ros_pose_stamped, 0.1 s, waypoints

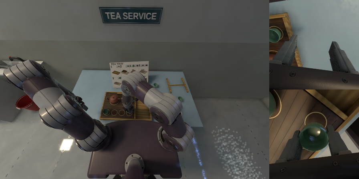R 302 58 102, 0 0 -100, -72 -69 0, 52. L 291 438 197, 0 -1 -100, 32 95 -1, 68. Base. Head 0 57. Camera 12 3 908, 54 0 -84, 0 -100 0
right_pose: {position: {x: 0.3018, y: 0.0577, z: 0.1019}, orientation: {x: 0.920, y: -0.391, z: 0.001, w: 0.001}}
right_gripper: {position: 0.0522}
left_pose: {position: {x: 0.2907, y: 0.4375, z: 0.1967}, orientation: {x: -0.164, y: -0.986, z: 0.004, w: 0.001}}
left_gripper: {position: 0.0680}
base: {forward: 0.0000, left: 0.0000, turn_left: 0.000}
head: {pan: 0.001, tilt: 0.996}

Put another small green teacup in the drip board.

right_pose: {position: {x: 0.2987, y: 0.0556, z: 0.0791}, orientation: {x: 0.920, y: -0.391, z: 0.001, w: 0.000}}
right_gripper: {position: 0.0412}
left_pose: {position: {x: 0.2909, y: 0.4370, z: 0.1968}, orientation: {x: -0.169, y: -0.986, z: 0.002, w: 0.002}}
base: {forward: -0.0003, left: -0.0005, turn_left: 0.001}
head: {pan: 0.001, tilt: 0.992}
